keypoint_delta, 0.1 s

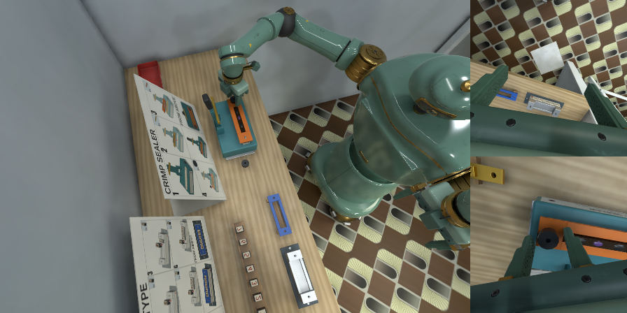R -17 778 546, 0 100 1, 63 1 -78, 42. L 415 598 77, 0 100 0, 39 0 -92, 110. Base. Camera 876, -2 93 37, 100 2 0

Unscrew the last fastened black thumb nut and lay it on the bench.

R499500500526500469476499531 B500500500
